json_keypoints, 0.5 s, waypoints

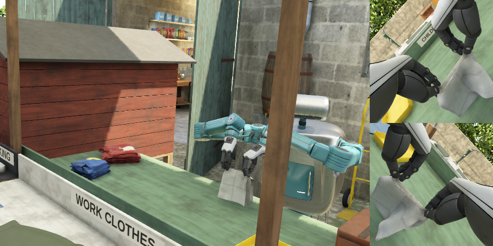R 508 -189 182, 6 4 -100, 98 16 7, 0, tips 15 45 123, 18 58 126, 3 52 123. L 519 -79 181, 4 -5 -100, -94 34 -6, 0, tips 16 -44 122, 25 -54 126, 5 -51 124. Base. Camera 1959 608 718, -79 -58 -20, -60 80 6
{"right": {"points": [500.5, -194.1, 302.0, 497.8, -190.5, 181.7, 517.4, -187.2, 183.0], "thumb": [14.7, 45.2, 122.5], "index": [17.8, 57.8, 125.8], "middle": [3.4, 52.4, 123.4]}, "left": {"points": [513.4, -72.9, 300.9, 509.3, -75.8, 180.6, 528.1, -82.6, 181.8], "thumb": [16.5, -44.1, 122.5], "index": [25.1, -53.7, 125.7], "middle": [4.5, -51.2, 123.9]}, "base": [0.0, 0.0, 0.000]}

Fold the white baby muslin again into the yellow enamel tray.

{"right": {"points": [500.7, -194.2, 344.7, 498.0, -190.7, 224.4, 517.6, -187.4, 225.7], "thumb": [18.1, 66.1, 112.5], "index": [19.5, 37.6, 117.4], "middle": [4.2, 47.8, 120.7]}, "left": {"points": [512.6, -73.0, 342.7, 509.5, -75.9, 222.3, 528.2, -82.7, 223.7], "thumb": [18.5, -64.6, 112.5], "index": [19.1, -34.9, 116.7], "middle": [4.5, -45.1, 120.9]}, "base": [-0.1, -0.2, 0.000]}
